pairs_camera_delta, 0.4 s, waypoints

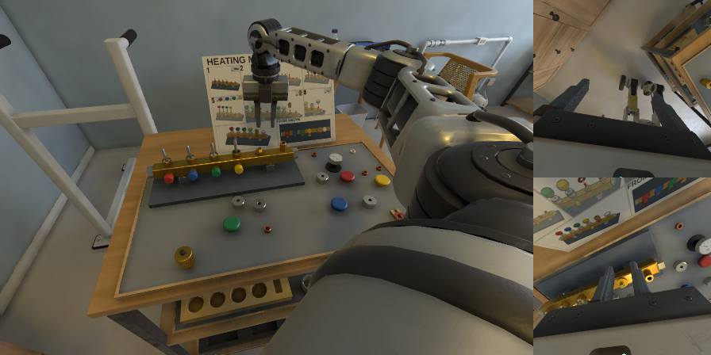R -3 -155 637, 0 73 68, 100 1 -1, 28. L -425 184 91, 0 73 69, 69 -50 53, 110. Base. Head -47 43. Camera 1269, 0 -73 -69

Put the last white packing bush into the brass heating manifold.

R: position x=+140 y=+0 z=+32 rotation rx=+0.1 ry=+5.6 rz=+4.8 | L: position x=+0 y=+0 z=+0
